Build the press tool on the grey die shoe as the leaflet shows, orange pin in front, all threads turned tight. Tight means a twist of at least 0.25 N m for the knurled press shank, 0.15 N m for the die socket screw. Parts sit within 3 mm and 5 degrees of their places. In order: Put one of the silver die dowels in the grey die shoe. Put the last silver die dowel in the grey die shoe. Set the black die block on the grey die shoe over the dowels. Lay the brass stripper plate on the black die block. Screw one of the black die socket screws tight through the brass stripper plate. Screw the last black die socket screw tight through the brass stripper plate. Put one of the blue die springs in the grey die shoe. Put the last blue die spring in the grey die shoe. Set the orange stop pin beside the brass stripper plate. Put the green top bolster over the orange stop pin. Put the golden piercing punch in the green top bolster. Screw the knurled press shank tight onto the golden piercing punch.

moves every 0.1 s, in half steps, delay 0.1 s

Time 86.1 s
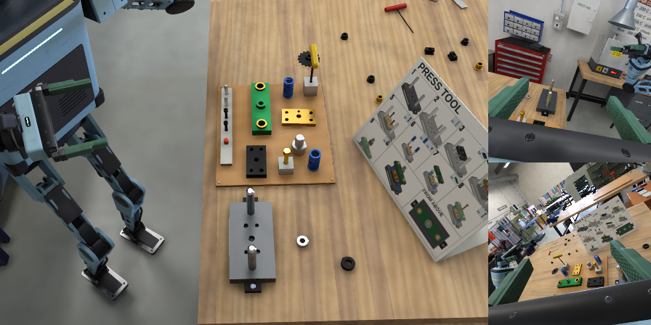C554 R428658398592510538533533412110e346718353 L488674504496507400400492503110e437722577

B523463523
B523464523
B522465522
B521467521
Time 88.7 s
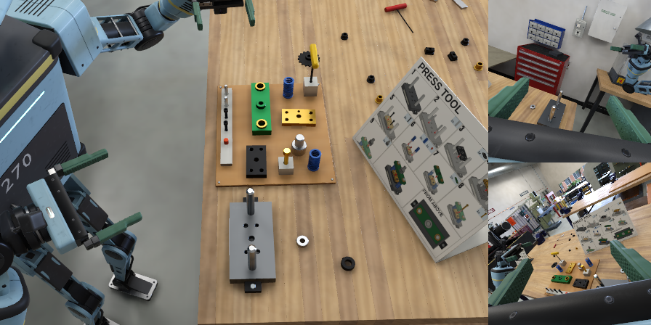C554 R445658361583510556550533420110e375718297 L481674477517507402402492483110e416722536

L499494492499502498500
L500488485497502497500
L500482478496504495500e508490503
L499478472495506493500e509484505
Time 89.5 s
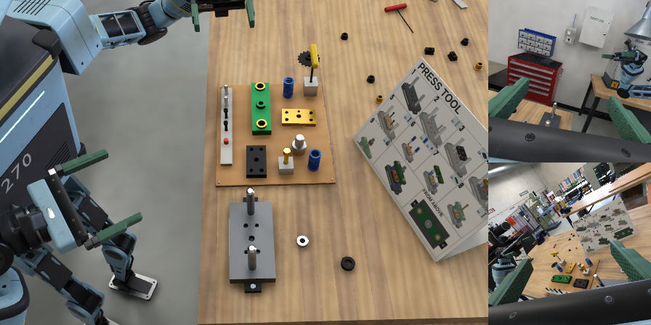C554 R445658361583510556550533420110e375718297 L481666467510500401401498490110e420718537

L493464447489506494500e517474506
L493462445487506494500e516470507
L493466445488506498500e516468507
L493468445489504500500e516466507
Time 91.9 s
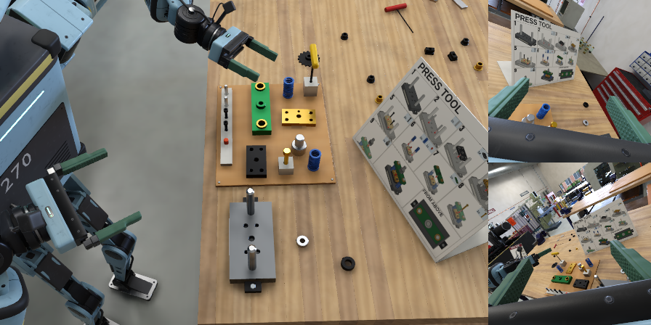C554 R444657361583509556550533420110e375718297 L504700469586528457465471411110e411671553

L474586601519462527500e467490509
L466572596519466527500e467490509
L458572588519470527500e469494508
L455560581516472524500e472496505
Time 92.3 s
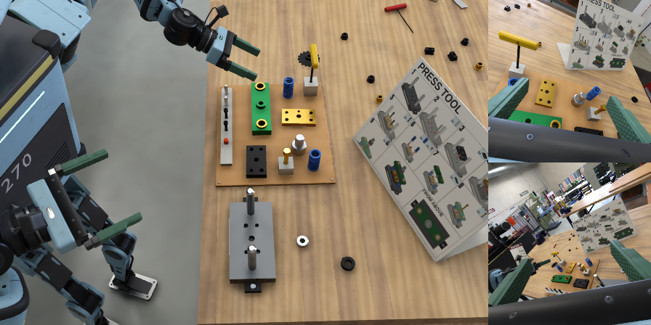C554 R444658361583510556550533420110e375718297 L497718491586549487495482402110e403668555

L453556571513474523500e473498507
L456544561513478521500e476498505
L458540551512482519500e479500506
L463534541509486516500e484500502
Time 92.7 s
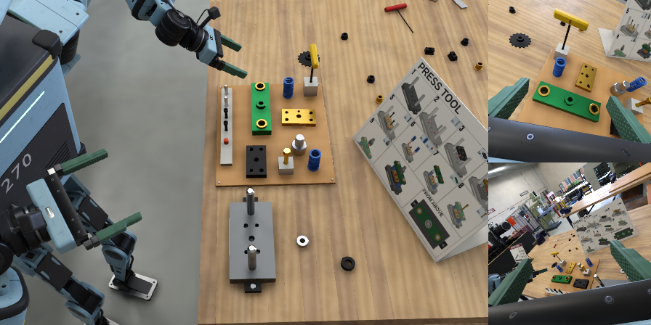C554 R444658361583510556550533420110e375718297 L487730506577563508515493401110e397668556

L470524532507488512500e486500503
L477518522506492509500e492500501
L486510512502496506500e494500500
L493506505502498504500
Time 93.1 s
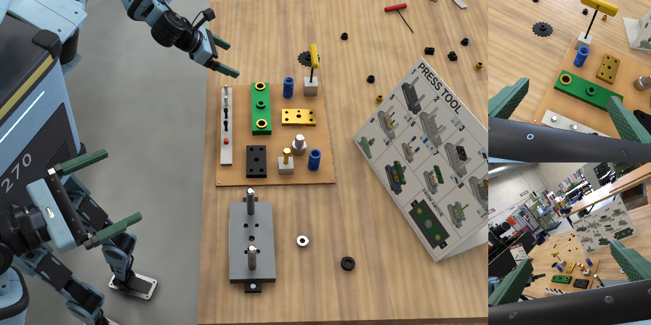C554 R444658361583510556550533420110e375718297 L481734512571569516523499403110e394668557

hold
hold
L500500500
L500500500500500500460
L498512501500502500460
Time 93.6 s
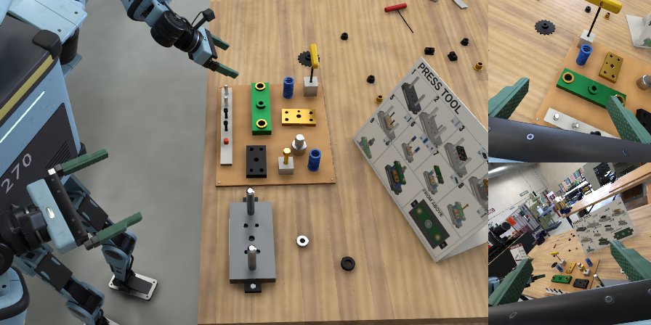C554 R445658361583510556550533420110e375718297 L480735513570569517523500403110e394668557

L496528502500504500460
L494546502500506500460
L493560503500508500461
L492568501500510500500
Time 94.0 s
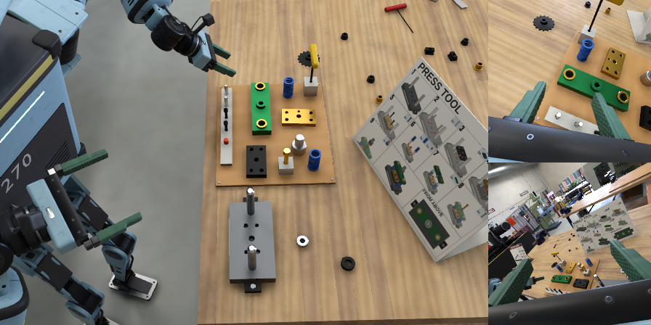C554 R444658361583510556550533420110e375718297 L479741513571569515521500402058e395668557

L490570502500510500500
L492566501500508500500
L493558503500506500500
L496548502500504500500
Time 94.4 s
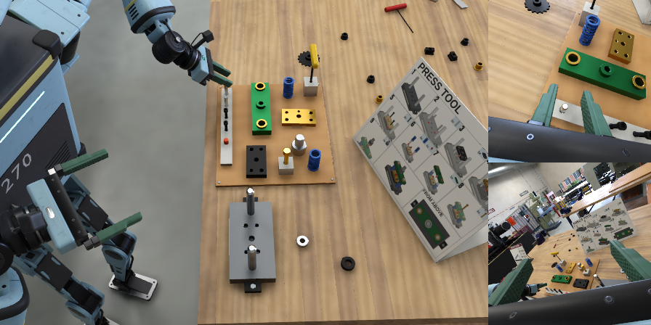C554 R445658361583510556550533420110e375718297 L478755514571569510514500401034e400671556

L498542501
L500528500
hold
L500500500
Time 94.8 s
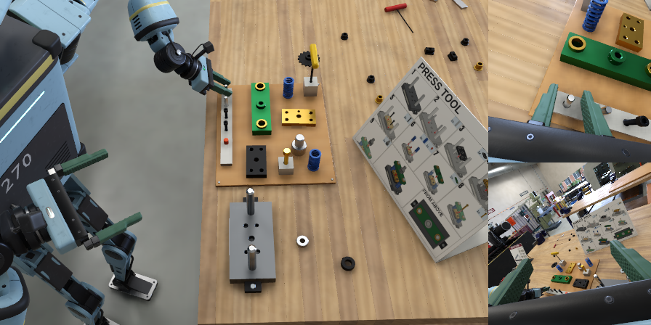C554 R445658361583510556550533420110e375718297 L477765514572569509512500401034e404674555

L500498500500500500466
hold
L500500500
hold
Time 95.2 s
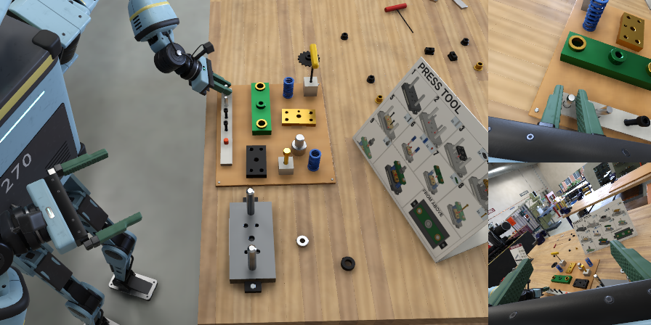C554 R444658361583510556550533420110e375718297 L477764514572569509512500401012e404674555

hold
hold
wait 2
L500482500e483498505
L501462497
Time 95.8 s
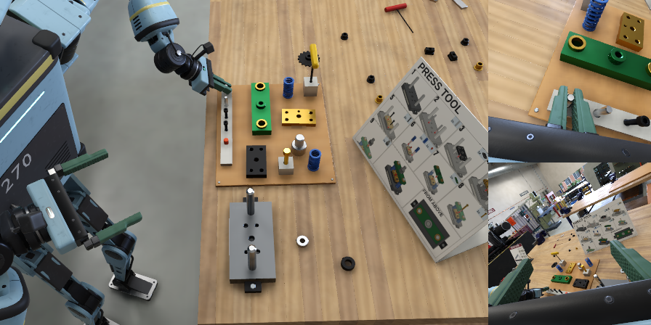C554 R445658361583510556550533420110e375718297 L477764514572569509512500401008e404674555

L506442483500502500500
L514430464500506500500
L522428443500506500500
L526436427500506500500
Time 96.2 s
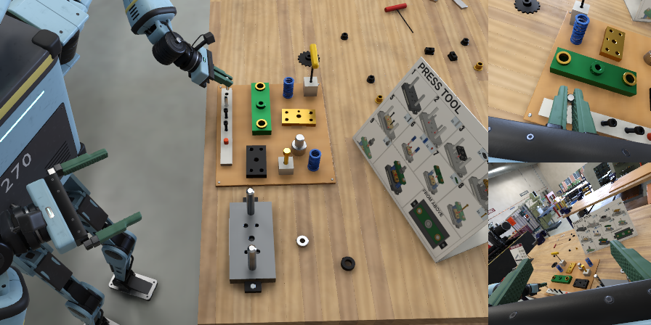C554 R444658361583510556550533420110e375718297 L479751508572569507510500400008e400671556

L527448413500506500500
L528456409500506500500
L529460406500506500500
L525464403500506500500
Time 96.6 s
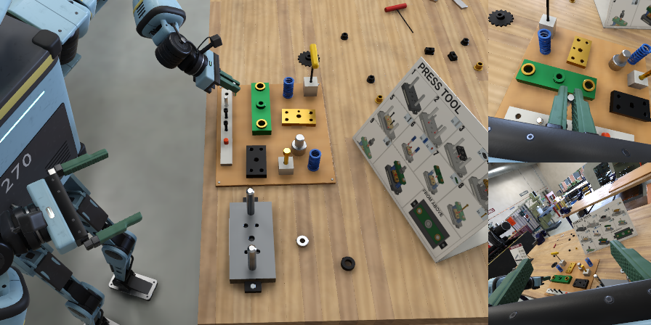C554 R445658361583510556550533420110e375718297 L485740489572569504505500400008e410675553

L523470402500506500500
L520472401500506500500
L518476400499506498500e587524437
L515478399499506498500
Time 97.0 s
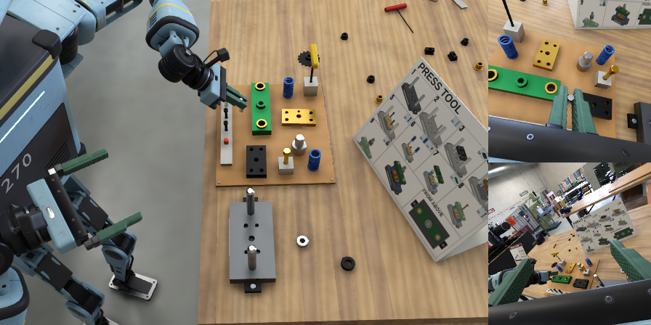C554 R445658361583510556550533420110e375718297 L490733468572570500500500400008e429683543

L512480398500506500500
L510482397500506500500
L508486397500506500500
L505488396500506500500
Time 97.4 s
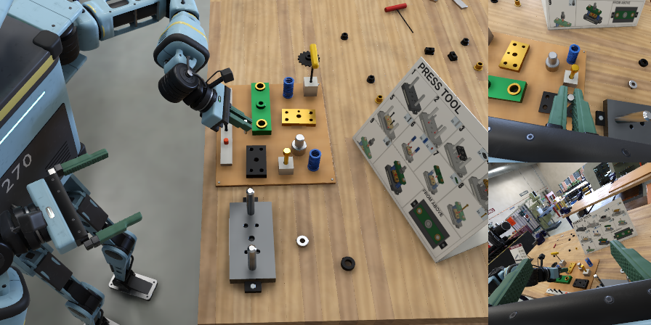C554 R445658361583510556550533420110e375718297 L493729445572569497496500400008e447687527

L503492395500506500500
L500494394498506501500
L496498396497506499500
L493504397499506498500
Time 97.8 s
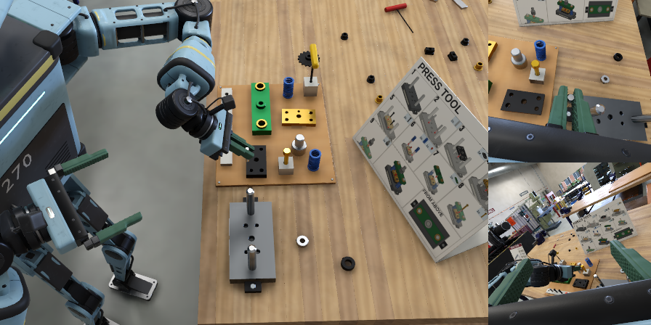C554 R445658361583510556550533420110e375718297 L494728422571570494491500400008e459691505

L489514399500506500500e520508401
L487526404500506500500e513510409
L488552427500506500500
L490580459500504500500
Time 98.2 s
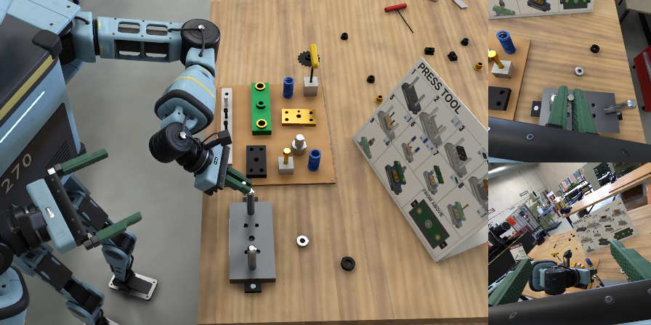C554 R444658361583510556550533420110e375718297 L491732401571569491487500401008e464693484

L496590484
L498588496
L500570500
L500548500
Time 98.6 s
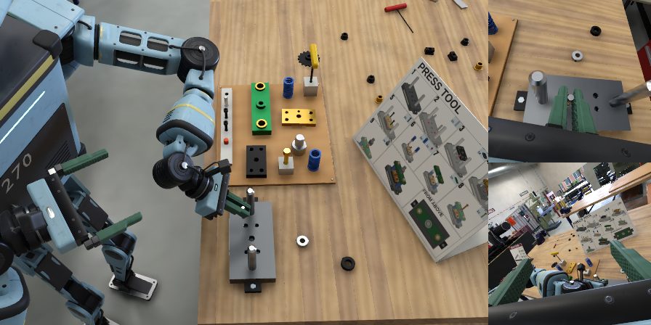C554 R445658361583510556550533420110e375718297 L491751397571569490486500401008e462702479

L500524500
hold
hold
hold
L503510501
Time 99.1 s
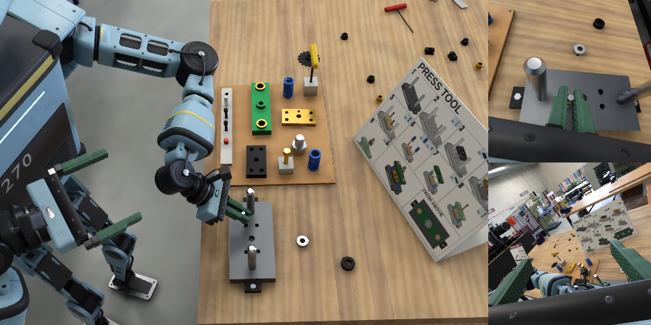C554 R444658361583510556550533420110e375718297 L491756397571569490486500401008e461705479

L505520502
L503522503
L503518501
L503518501
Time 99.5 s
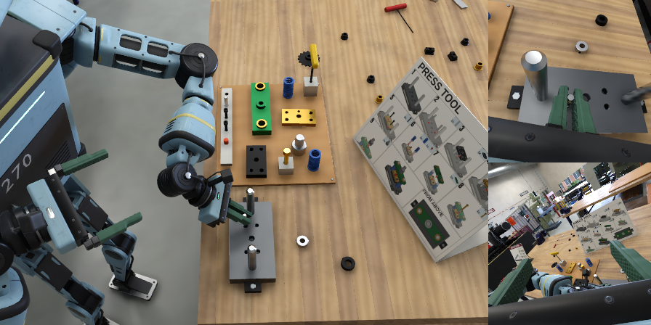C554 R445658361583510556550533420110e375718297 L491759398571569490486500401008e460707479

L500516500
L498518501
L499518503
L499510503
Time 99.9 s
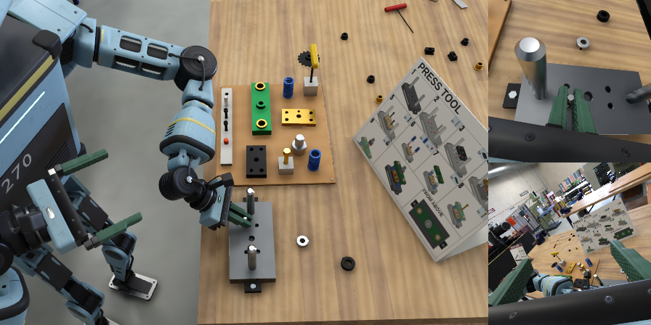C554 R445658361583510556550533420110e375718297 L491763397571569490486500401008e459709479

hold
hold
L499502503501500502512
hold
hold
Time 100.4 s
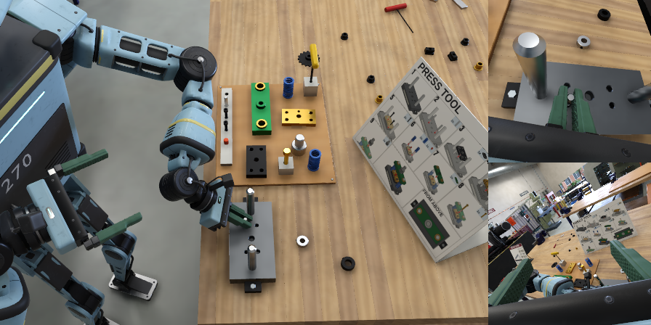C554 R445658361583510556550533420110e375718297 L492764397571569489486500401008e459709479

hold
L500494500
L500488500
L500476500
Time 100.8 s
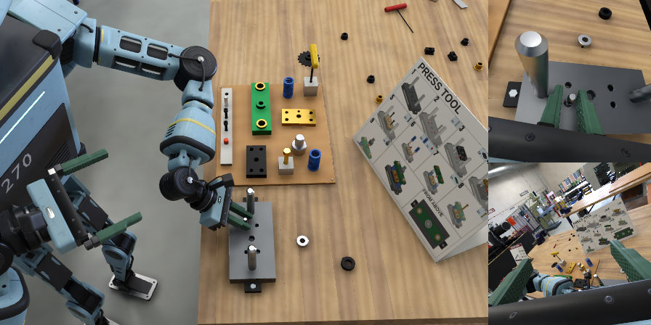C554 R445658361583510556550533420110e375718297 L491764398571570490486500401020e459709479

L500458500
L500434500
L499414498
L502408510500498500500
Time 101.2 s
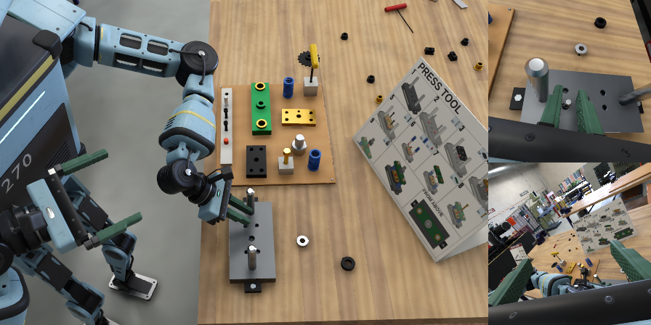C554 R445658361583510556550533420110e375718297 L491754398571570490486500401020e461705480

L507416534500496500500
L511436560500494500500
L513460585500492500500e496468575
L510482599500492500514
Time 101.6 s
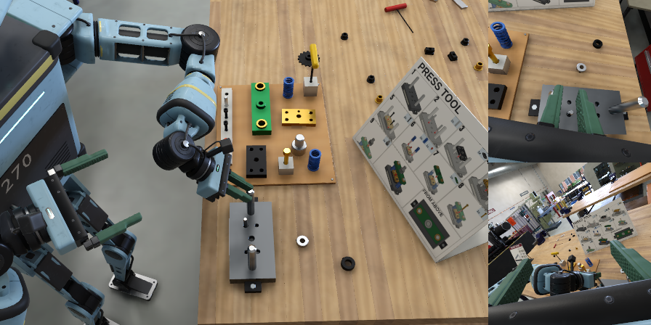C554 R444658361582510556550533420110e375718297 L493736405571569491488500401020e463696486

L508492605500492500500
L504500604501492502500
L499504604501492502500
L495506604500492500500
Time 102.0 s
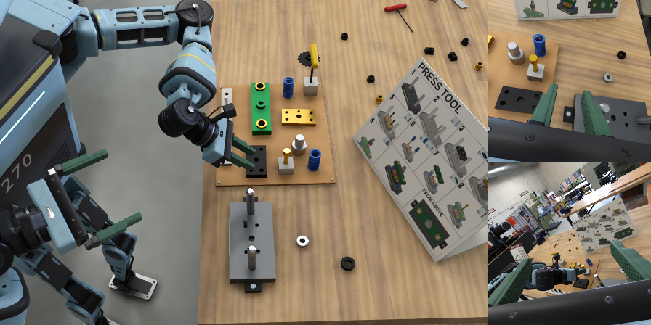C554 R445658361582510556550533420110e375718297 L494734427572570496494500400034e458692507

L490508603500494500500
L488512604500492500500
L486516605500492500500
L483518602503492501500
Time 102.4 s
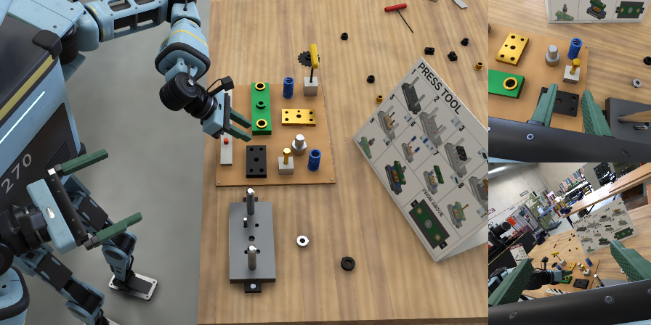C554 R444658361582510556550533420110e375718297 L492735450572570499500499400034e446690527

L479520602503492501500
L475522599500492500500
L473524599500492500500
L473528597500494500500
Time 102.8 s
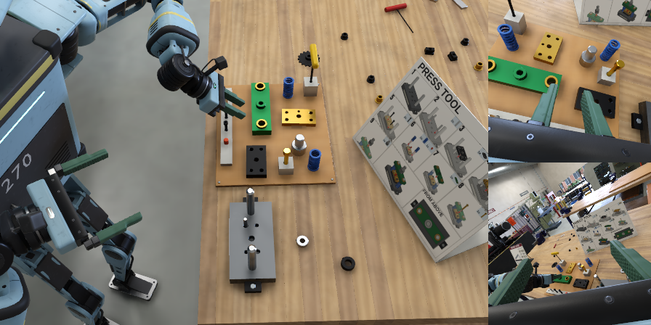C554 R445658361582510556550533420110e375718297 L487740472571570504506500400034e429684543

L469532594500494500500
L469538588501492502500
L470544579501492502500
L477546559500494500500
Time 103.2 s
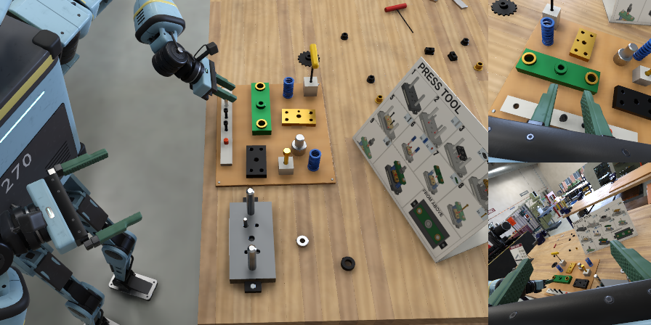C554 R444658361582510556550533420110e375718297 L481747493571570508511500401034e412676553

L486544534
L493532514500498500500
hold
hold
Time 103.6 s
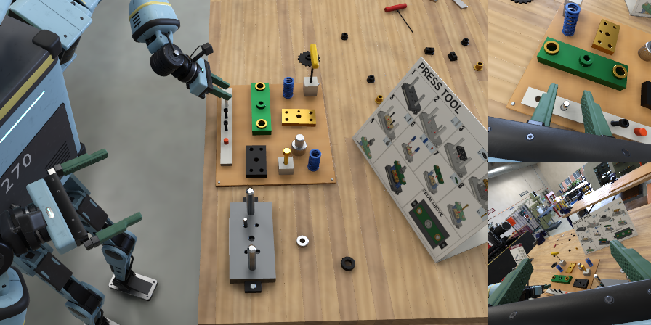C554 R445658361583510556550533420110e375718297 L477756502571570510514500401034e408674554

hold
hold
L502510499
L504522498
L504528498
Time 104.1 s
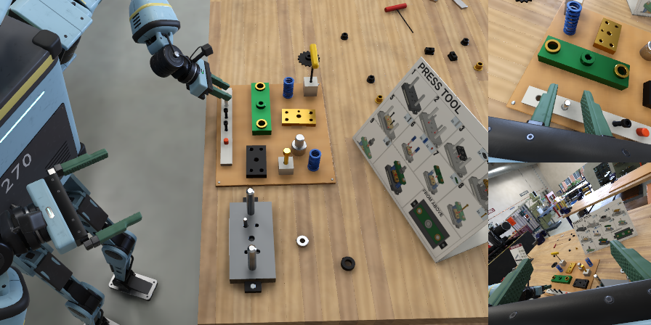C554 R444658361583510556550533420110e375718297 L477757502570570510515500401034e409675554

L502530499
L499528498
L498524501
hold
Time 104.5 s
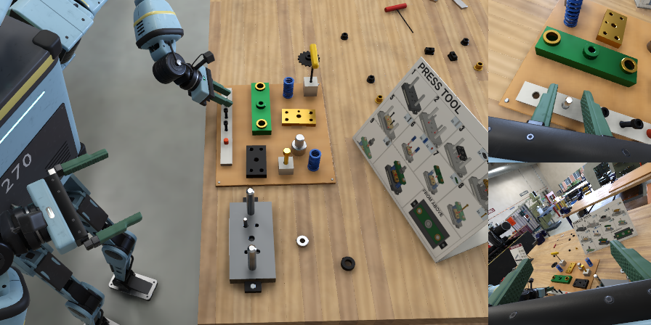C554 R445658361583510556550533420110e375718297 L477763502570570510515500401034e413678552

L500504500
hold
L500500500500500500466
hold
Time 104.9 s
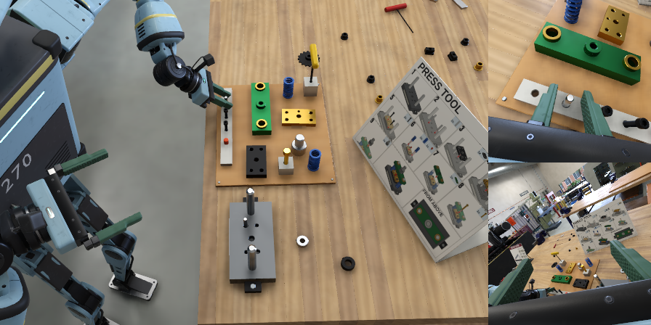C554 R444658361583510556550533420110e375718297 L477765501570570510515500401034e414679552

hold
hold
hold
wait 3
L500482500
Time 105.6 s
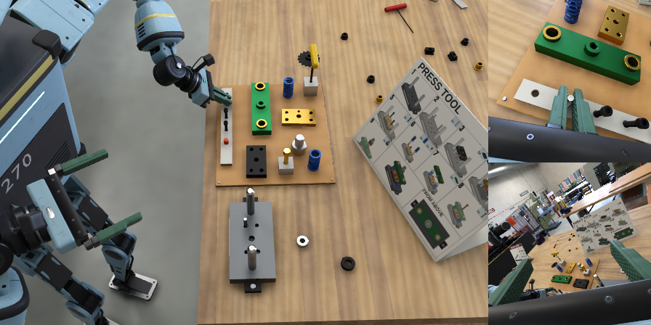C554 R445658361583510556550533420110e375718297 L477765502570570510515500401008e414679552

L502464495500502500500
L517452474500506500500
L533450448500512500500
L543454426500514500500
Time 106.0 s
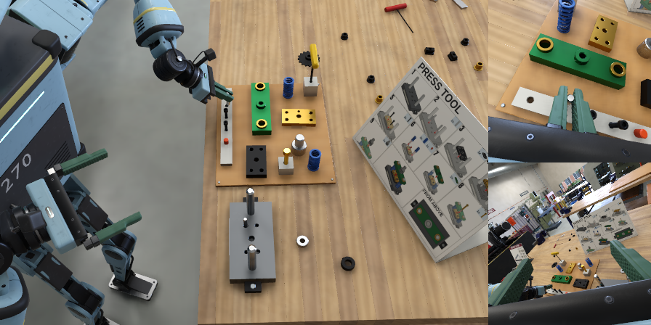C554 R444658361583510556550533420110e375718297 L480757498571570508511500401008e412677553

L547462414500514500500
L547468409500516500500
L544470407500516500500e566526460
L542474407500514500500
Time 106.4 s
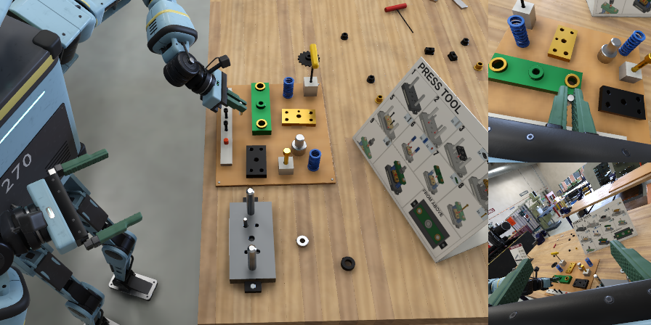C554 R445658361583510556550533420110e375718297 L490749479571570500499500400008e422683548

L541476404500516500500
L535482401500516500500
L533482400499516498500
L529482402499514498500
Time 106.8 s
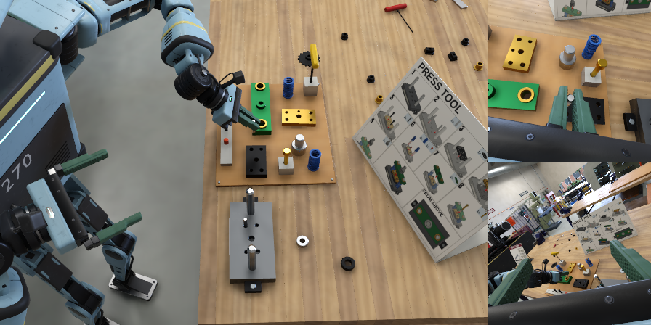C554 R445658361583510556550533420110e375718297 L499744458570570491488500401008e437687536

L527484401500514500500
L523486398500516500500
L518490396500516500500
L514492395500516500500
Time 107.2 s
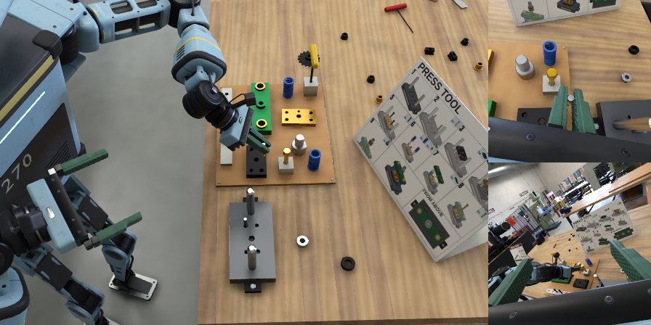C554 R445658361583510556550533420110e375718297 L504741435569570483476500403008e450691522

L509494395500516500500e539502421
L505496394497516499500
L498500395500516500500
L493508397500516500500
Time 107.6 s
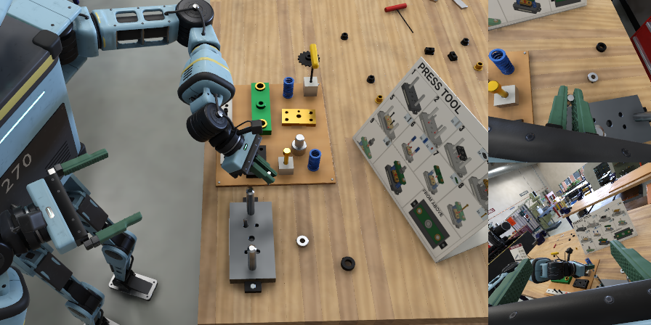C554 R445658361583510556550533420110e375718297 L506740412567570475465500406008e459692504

L488512395500514500500
L481522400500514500500
L474532405500516500500
L473550423499516498500
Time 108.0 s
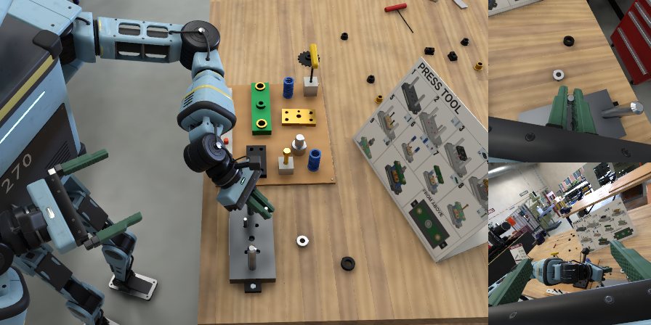C554 R445658361583510556550533420110e375718297 L503744389563571468455500411008e463695486

L474560441499514498500
L482556466498510501500
L493542488498506501500
L497524499
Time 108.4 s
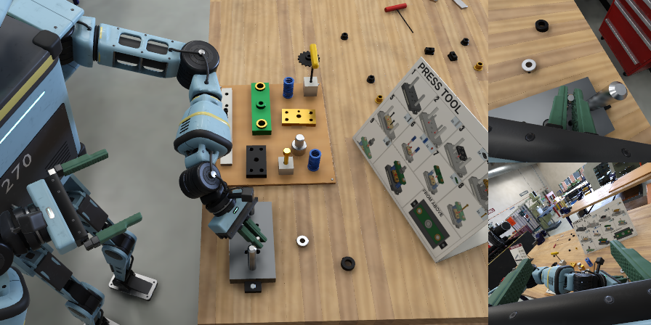C554 R445658361583510556550533420110e375718297 L499755378560570462447500415008e462702475

hold
hold
L500508500
L500516500
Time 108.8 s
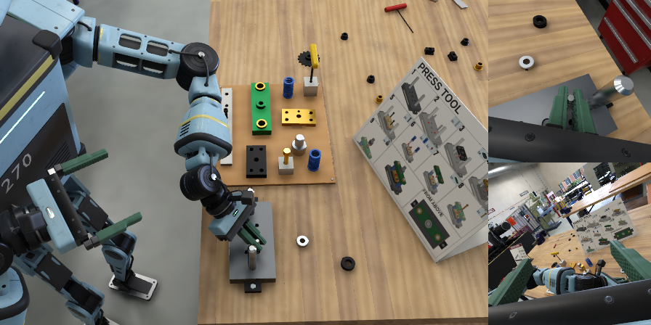C554 R444658361583510556550533420110e375718297 L498758378560570461446500416008e461704475

L500516500
L501514502
L501514502
L500514500
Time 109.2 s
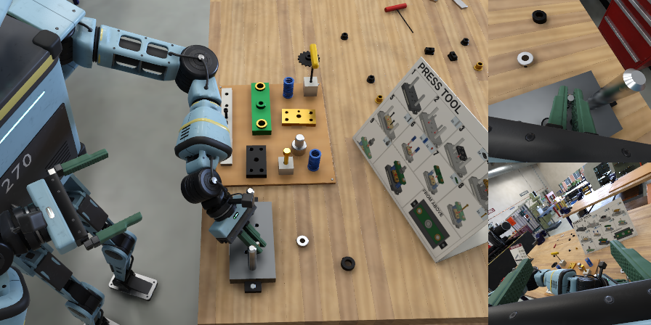C554 R445658361583510556550533420110e375718297 L498761378560570461446499416008e461705475

L500514500
L500512500502500499500
L498508501
hold
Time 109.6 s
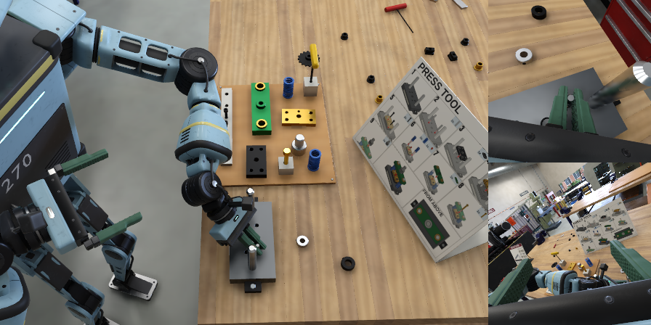C554 R445658361583510556550533420110e375718297 L498764378560570462446500416008e460707475

hold
L501502502501500502512
hold
L500500500
